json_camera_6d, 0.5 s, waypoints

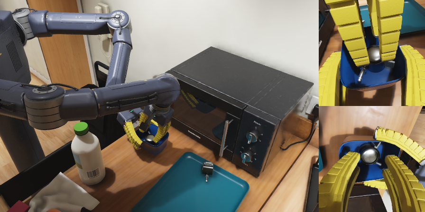R -30 101 1020, -21 66 72, -77 -56 29, 45. L -32 125 1047, 67 70 -26, -69 45 -56, 90. Camera 1738, -1 -79 -62
{"right": {"position": [-0.030, 0.101, 1.020], "rotation": [-0.597, 0.499, -0.628, -0.774, -0.565, 0.287], "gripper": 0.045}, "left": {"position": [-0.032, 0.125, 1.047], "rotation": [0.277, -0.551, -0.787, -0.692, 0.453, -0.562], "gripper": 0.090}}

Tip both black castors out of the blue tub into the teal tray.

{"right": {"position": [-0.036, 0.047, 0.935], "rotation": [-0.611, 0.486, -0.625, -0.766, -0.562, 0.311], "gripper": 0.044}, "left": {"position": [-0.033, 0.125, 1.047], "rotation": [0.277, -0.552, -0.787, -0.692, 0.453, -0.562], "gripper": 0.086}}
